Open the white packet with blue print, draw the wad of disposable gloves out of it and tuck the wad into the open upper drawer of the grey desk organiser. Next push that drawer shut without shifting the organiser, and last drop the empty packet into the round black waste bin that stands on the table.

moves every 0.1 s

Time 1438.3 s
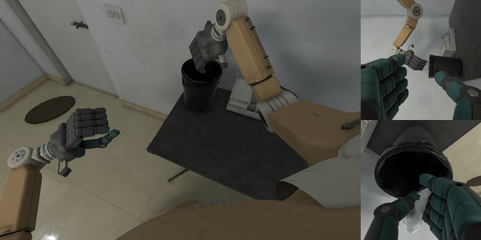C554 R528609416484589542406499466000t500488681i543508684m514507684r486508684l457507684e573590324 L434618329591489541511599501059t500544680i543459684m514459684r486459684l457459684e406615226

R503521508497507498500
R502523506497506499500
R502522505498505499500
R502522504498504499500
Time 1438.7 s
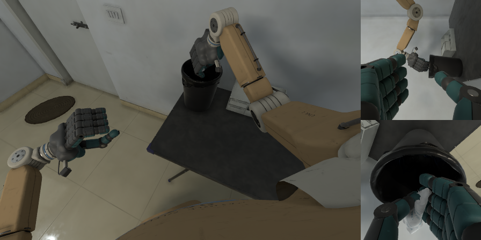C554 R529619419490592539403499475000t500488681i543508684m514508684r486508684l457507684e568591324 L434618329591489541511599501059t500544680i543459684m514459684r486459684l457459684e406615226

R501520503497504499500
R501511502
R500502500
hold
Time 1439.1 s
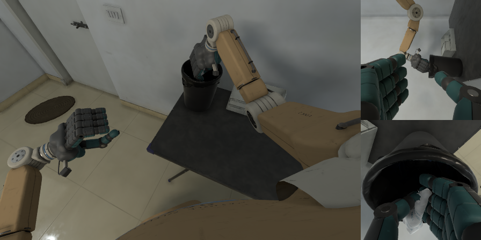C554 R529625421492593536402500478000t500488681i543508684m514508684r486508684l457508684e566591324 L434618329591489541511599501059t500544680i543459684m514459684r486459684l457459684e406615226

hold
hold
hold
R501498499
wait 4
Rt500524487i500491495m500491495r500491495l500491495
Rt500501496i500509499m500508499r500508499l500509499
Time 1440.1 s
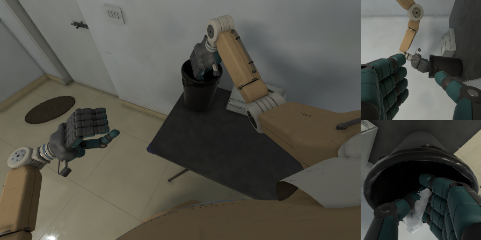C554 R529625421492593537402500478000t500488681i543508684m514508684r486508684l457508684e566591324 L434618329591489541511599501059t500544680i543459684m514459684r486459684l457459684e406615226

Rt500479500i500527500m500526501r500526501l500527500
Rt500469501i500533500m500531500r500531500l500533500
Rr500525500l500527500
Rt500476500i500515499m500515499r500515499
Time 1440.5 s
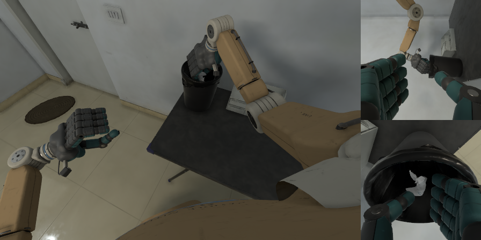C554 R529625421492593537402500478043t500468681i543537684m514537684r486537684l457537684e566591324 L434618329591489541511599501059t500544680i543459684m514459684r486459684l457459684e406615226

hold
hold
hold
hold
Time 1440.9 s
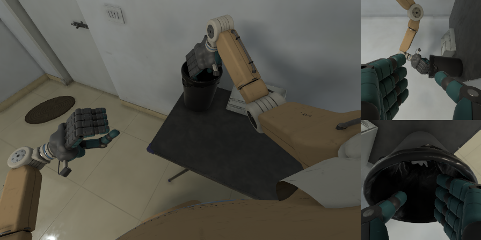C554 R529625421492593537402500478062t500455681i543543684m514543684r486543684l457543684e566591324 L434618329591489541511599501059t500544680i543459684m514459684r486459684l457459684e406615226

hold
hold
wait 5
R500497499
hold
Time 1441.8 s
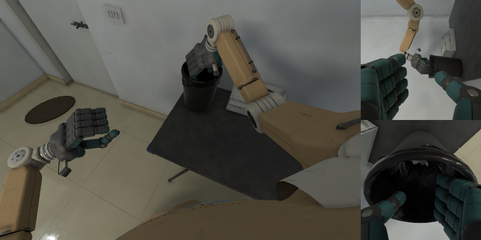C554 R529625421492593537402500478063t500454680i543543684m514543684r486543684l457543684e566591324 L434618329591489541511599501059t500544680i543459684m514459684r486459684l457459684e406615226

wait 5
R500498498
hold
R500493499
R500485500
R499476501
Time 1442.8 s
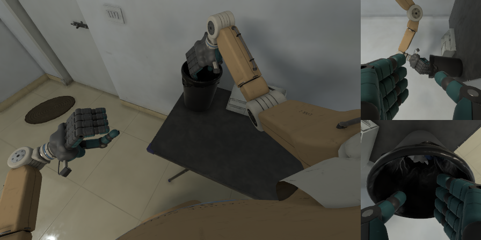C554 R529621421492593537402500478063t500454680i543543684m514543684r486543684l457543684e566590325 L434618329591489541511599501059t500544680i543459684m514459684r486459684l457459684e406615226

R499472501
R499470502
R500470502
R499469501
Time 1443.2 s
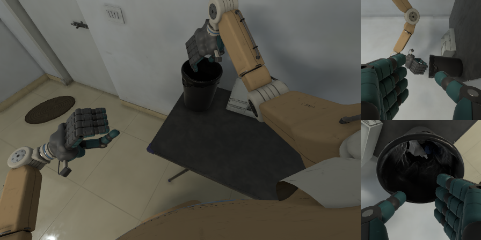C554 R529609422492593537402500479063t500454680i543543684m514543684r486543684l457543684e566585330 L434618329591489541511599501059t500544680i543459684m514459684r486459684l457459684e406615226

R499469501
R500475501
R500488500
hold
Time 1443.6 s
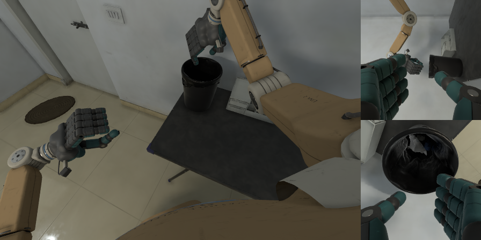C554 R529601423492593536402500479063t500454680i543543684m514543684r486543684l457543684e566580333 L434618329591489541511599501059t500544680i543459684m514459684r486459684l457459684e406615226

hold
hold
R503497481504499501500t500494500i500505500m500505500r500505500l500505500
R505497463507497502500t500492500i500508500m500508500r500508500l500508500
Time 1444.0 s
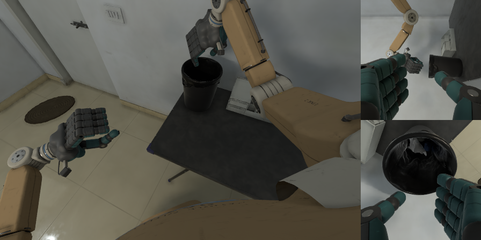C554 R529601418490591540403500477067t500452680i543545684m514545684r486545684l457545684e568582331 L434618328591489541511599501059t500544680i543459684m514459684r486459684l457459684e407615225

R507498455508497502500t500492500
R507498456508497502500 L501498498
R506499456507496503500
R506498457507496503500
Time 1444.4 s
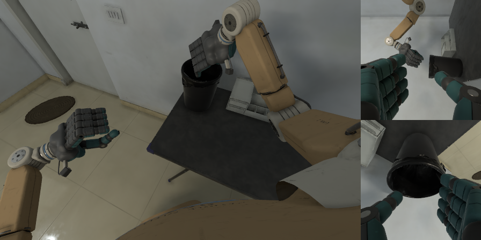C554 R531600403486586549404500473078t500447680i543551684m514551684r486551684l457551684e582593318 L434618329591489541511599501059t500544680i543459684m514459684r486459684l457459684e406615226

R506498457507496503500
R506498456507496502500
R506498456507496502500
R505498459507496503500
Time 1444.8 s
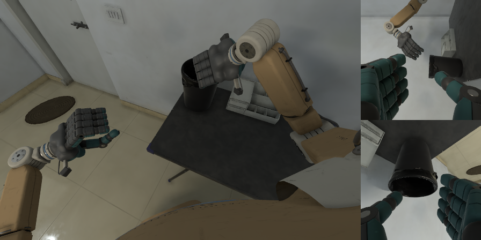C554 R534600383480578559405500467079t500446680i543551684m514551684r486551684l457551684e597597304 L433618329591489541511599501059t500544680i543459684m514459684r486459684l457459684e406615227

R503499474
R501499490
hold
hold
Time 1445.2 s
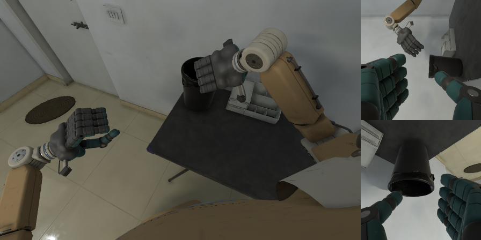C554 R534600379478577560406500466079t500446680i543551684m514551684r486551684l457551684e602597299 L433618329591489541511599501059t500544680i543459684m514459684r486459684l457459684e406615227

hold
hold
hold
hold
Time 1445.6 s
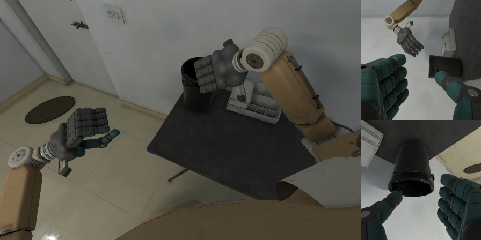C554 R534600379478577560406500466079t500446680i543551684m514551684r486551684l457551684e603597299 L433618329591489541511599501059t500544680i543459684m514459684r486459684l457459684e406615227

hold
hold
hold
hold
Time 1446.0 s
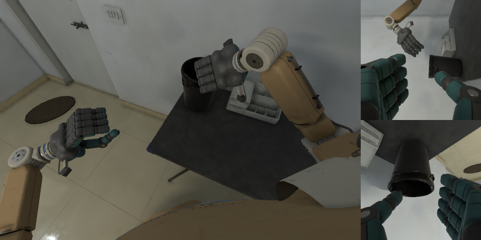C554 R534600379478577560406500466079t500446680i543551684m514551684r486551684l457551684e603597299 L433618329591489541511599501059t500544680i543459684m514459684r486459684l457459684e406615227

hold
hold
hold
hold
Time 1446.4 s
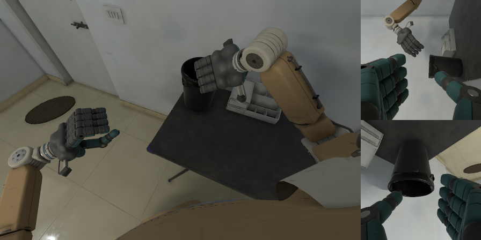C554 R534600379478577560406500466079t500446680i543551684m514551684r486551684l457551684e603597299 L433618329591489541511599501059t500544680i543459684m514459684r486459684l457459684e406615227

done
